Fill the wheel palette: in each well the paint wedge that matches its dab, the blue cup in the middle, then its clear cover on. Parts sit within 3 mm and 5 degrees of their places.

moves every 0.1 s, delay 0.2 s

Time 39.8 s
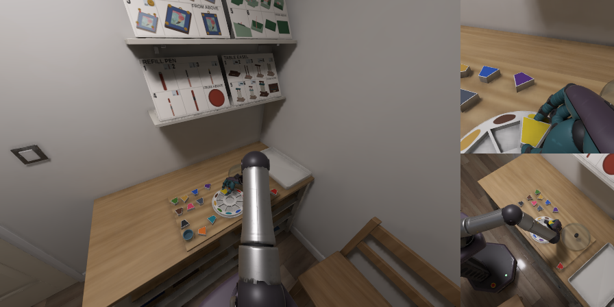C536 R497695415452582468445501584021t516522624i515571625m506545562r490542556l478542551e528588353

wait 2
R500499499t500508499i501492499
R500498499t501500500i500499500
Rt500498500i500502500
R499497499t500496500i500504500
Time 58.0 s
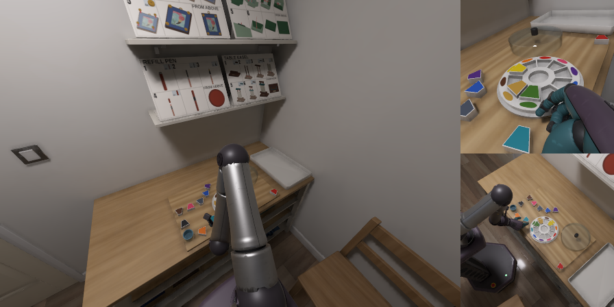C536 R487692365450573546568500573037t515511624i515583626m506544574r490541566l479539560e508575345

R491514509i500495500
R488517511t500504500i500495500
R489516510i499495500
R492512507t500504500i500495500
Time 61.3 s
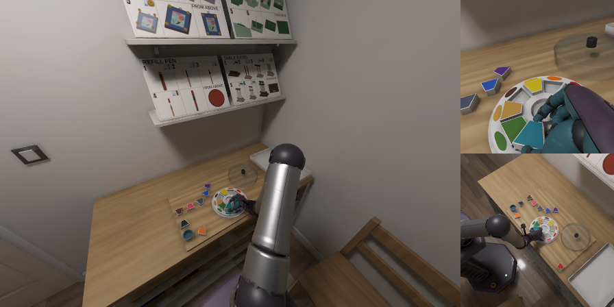C536 R505693386432573504505500600021t515521624i515569625m507545563r490542556l478541551e548572341

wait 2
R499501499500502500500
R499502498t503517496r500501499
R499504498
R500505499
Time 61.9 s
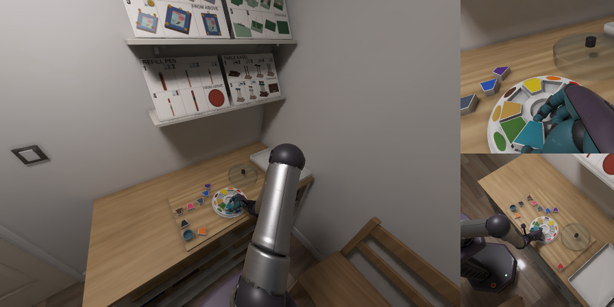C536 R505693386432573505507500600021t515521624i515569625m507545563r490543556l478541551e548572341

R500505499
R500505499
R500505499
R500504499
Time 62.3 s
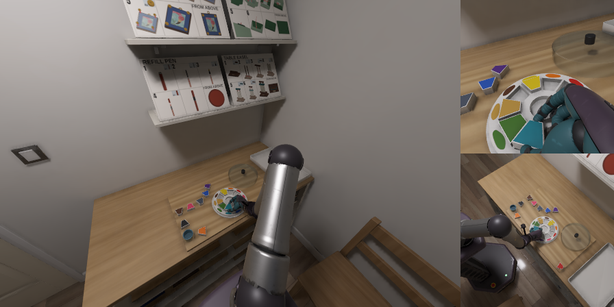C536 R505695386432573505507500600021t517521624i515569625m507545563r490543556l478541551e548573342

R500503499
hold
Rt500517496
hold
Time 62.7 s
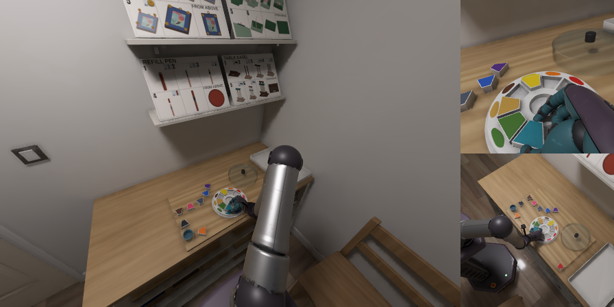C536 R505696386432573505507500600021t517521624i515569625m507545563r490543556l478541551e548574343

hold
R500499499t501509499i501491498
R500498499t501500500i500499500
Rt501498500i500502500
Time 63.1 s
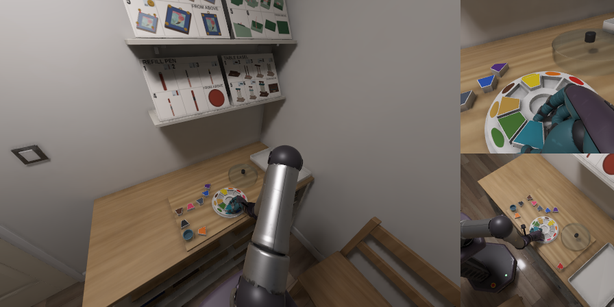C536 R505696386432573505507500600021t516521624i515569625m507545563r490543556l478541551e548575343

R499496499t500496500i500504500
R496490499500499500500t500490500i500512500m500499503r500499502l500499501
R489483499500497499500t499489500i500513500m500499506r500496503l500498505
R468482499500492498500t499495500i500509500r500499505l500499504
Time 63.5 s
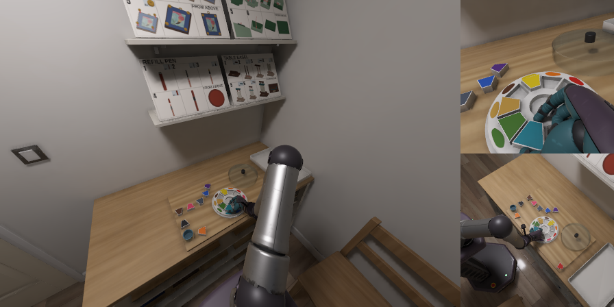C536 R505695386432573505507500600029t516516624i515574626m507545563r490543556l478541551e548573342

R445485499500487497500m500500506r500499504l500499503
R426492499500483496500m500500506r500501505l501499504
R417495500501481495500r500499505l501499504
R415497500501481495500r500499504l501500504
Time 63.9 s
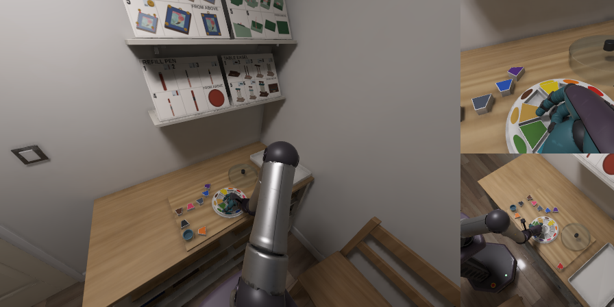C536 R490690386434575497495500600038t515511624i515583626m507544571r490541561l478539556e540569341

R414498499501481495500r500500502
R415498498502481495500r500500501
R417499498502481495500
R425499498502483496500e466512508
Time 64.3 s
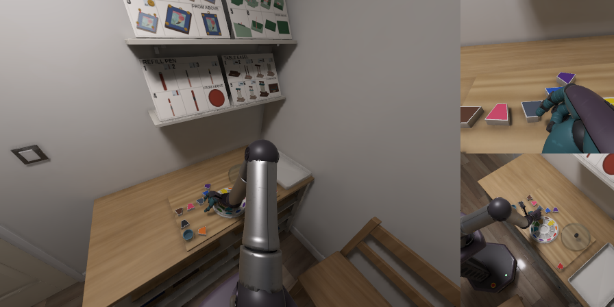C536 R463690385441579484474500596038t515511624i515583626m507544574r490540565l479539560e526570344

R436500498502485497500e472514508
R453502498501490498500
R469504498501494498500
R484504498
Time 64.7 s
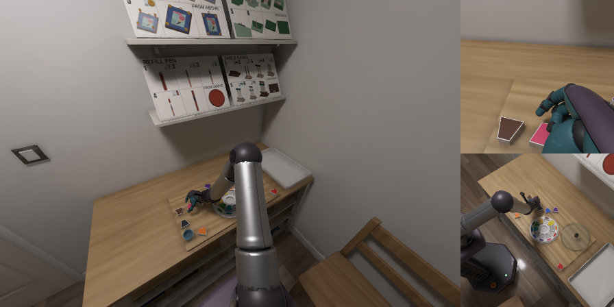C536 R441691384448581475457500590038t515511624i515583626m507544574r490540566l479539560e517574346

hold
hold
hold
hold
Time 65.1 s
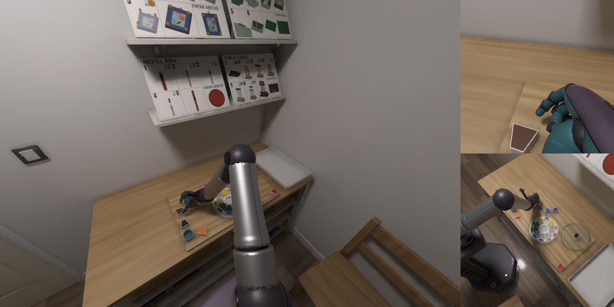C536 R437692384449582474455500589038t515511624i515583626m507544574r490540566l479539560e514576347

R499504498t500505500i500496500
R496508496
R492514494500500501500i500496500
R490517494t500504500i500495500
R490515494i500495500
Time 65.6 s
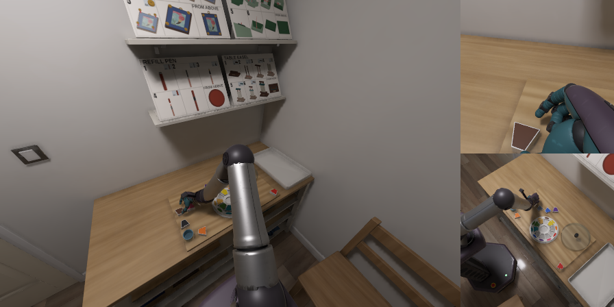C536 R435694383449582474455500589032t515515624i515580626m507544574r490540566l479539560e512577347

R493512496t500503500i500495500
Rt500504500i500494500
Rt500504500i500494500
Rt500504500i500494500
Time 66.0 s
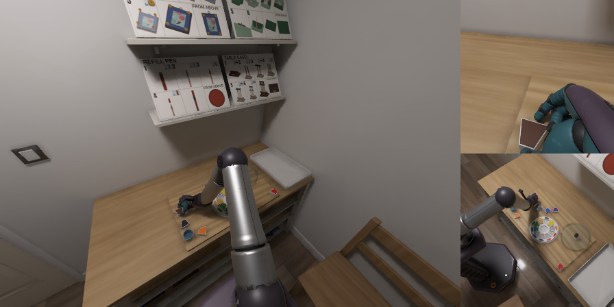C536 R433699382449582474455500589025t515519624i515573626m507544574r490540566l479539560e508580348

Rt499500500i500498500
Rt500506499i500492498r500500499l500500499
R501498499t501513497i502486496m500500497r500500497l500500497
R501491499t501518496i502483495
R502482499m500500497r500500497
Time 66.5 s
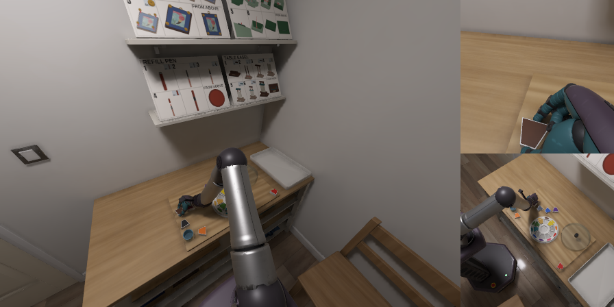C536 R432699382449582474455500589022t515520624i515570626m507544574r490540565l479539559e507581348

R506475501500498500500t501518496i502484496m500500497r500500497l501501498
R511473504500496500500m500500497l501501498
R517479508500494500500t502518496m500500497r500500497l501501498
R521485510500493500500i502483495m500500497r500500497l500500498
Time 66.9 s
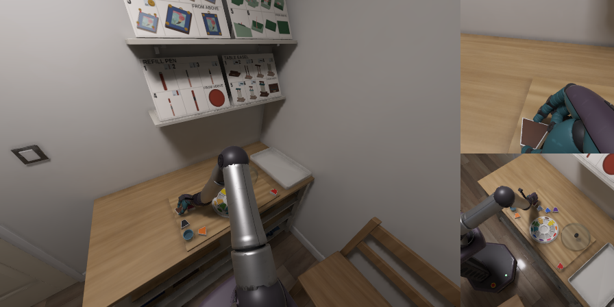C536 R433694382449582474454500589021t515521624i515569625m507544569r490540561l479540556e513576347

R523491511500492500500
R526495512500491500500m500500497r499501498l500500498
R532497514500488500500
R540499518500485500500
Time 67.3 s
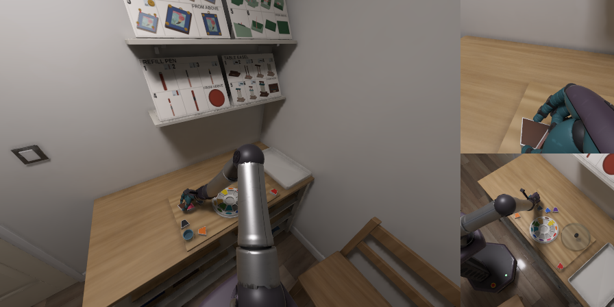C536 R440689385451582470447500585021t515521624i515569625m507544566r491540558l479540553e524577348

R551500522500481500500m500501498r500501499l500501499
R560500526500478500500
R566500528500476500500e507520511
R569500530500475499500r500501499l500501499e512528514
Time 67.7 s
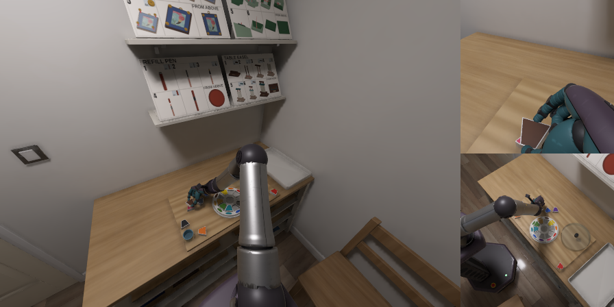C536 R453688391457582462434499575021t515521624i515569625m507544563r490541557l478541552e523578348

R568501529499475499500e515535516
R565502528499476499500
R556504523499480500500
R545506518500484500500
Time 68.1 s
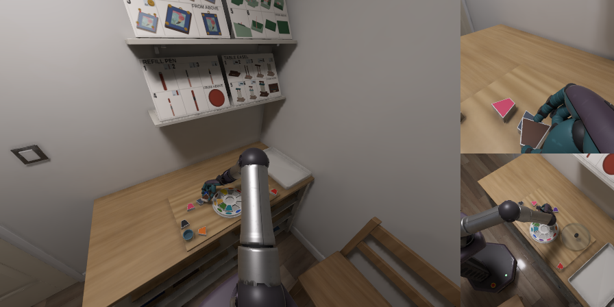C536 R475688401469582452416500554021t515521624i515569625m507545563r490542556l478542551e527587353

R530508512500489500500
R517510507500493500500
R508508502
hold
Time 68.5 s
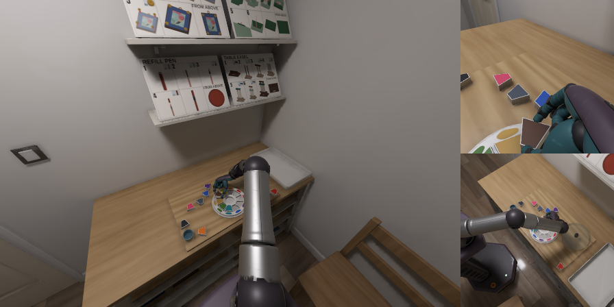C536 R489691407478582447408500538021t515521624i515569625m507545563r490542556l478542551e530598357

R501501499
hold
hold
hold
hold
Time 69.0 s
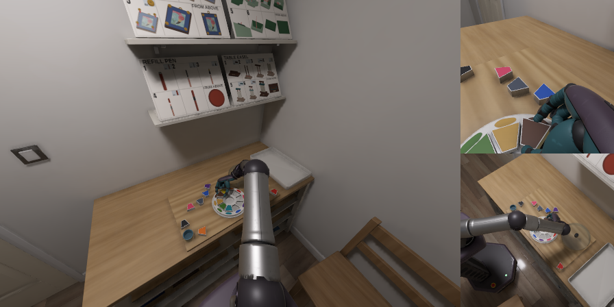C536 R491693408479582446407500536021t515521624i515569625m507545563r490542556l478542551e530600357

hold
R499499499
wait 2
R499499499
R498500499
R498502499
R499504499
R500505499
R500505499
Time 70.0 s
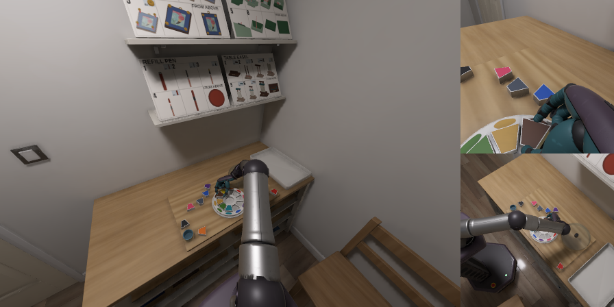C536 R490693408479582446407500536021t515521624i515569625m507545563r490542556l478542551e529601357

R500505499
R499505499
R499504499
hold
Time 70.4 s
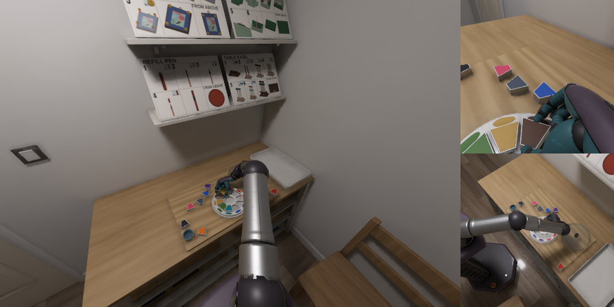C536 R490695408479582446407500536021t515521624i515569625m507545563r490542556l478542551e529602358

hold
R500500499
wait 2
Rt501509498i501492498
R499499499t499500500i500499500
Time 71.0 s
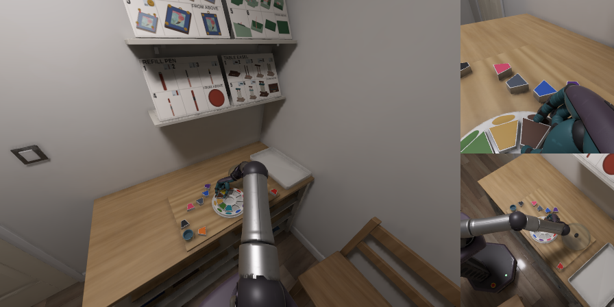C536 R490696408479582446407500536021t515521624i515569625m507545563r490542556l478542551e529603358

R499498499t500498500i500502500
R499496499t500496500i500504500
R499491499t500491500i500512500m500499503r500499502l500499501
R497484501500504500500t500490500i500512500m500499506r500497503l501498505
R489483507497514502500t500495500r500499506l500499503e505486496
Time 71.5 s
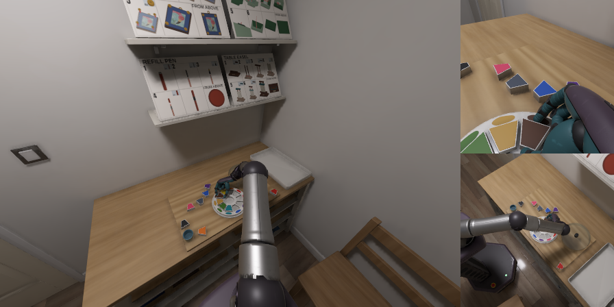C536 R490695408479582446407500536026t515517624i515572625m507545563r490542556l478542551e529602358

R480486514495526503500i500503500m499500506r500499504l501498505e506483495
R473492519494535505500m499500506r500500503l500499504e507484495
R470496521494538505500r500500502e504483494
R472500518495536505500m500500503r500500502l500500502
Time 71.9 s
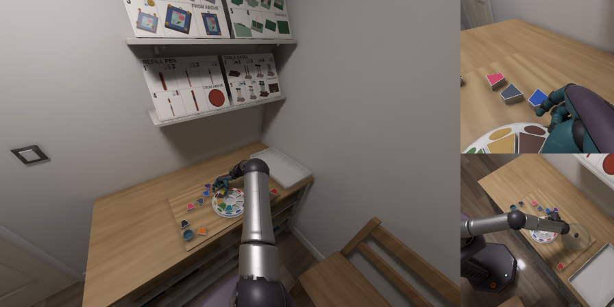C536 R485691411468579448414500552038t515510624i515583625m506544570r490540562l478540556e530597356

R475502513496530505500r500500502
R481504507497521503500r500500502l501500501
R486505502498513502500r500500502
R492504500
